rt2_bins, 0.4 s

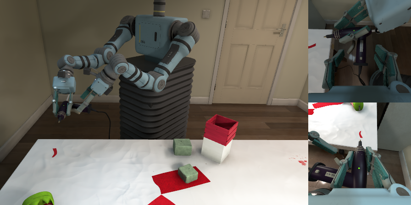R 639 48 80, 49 61 -63, 80 -60 4, 34. L 556 69 94, 41 -51 -75, -72 -69 7, 83. Camera 987 814 485, -69 -59 -42, -66 75 5

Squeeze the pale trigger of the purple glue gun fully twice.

0 128 128 128 128 128 128 216 138 118 118 124 122 127 78
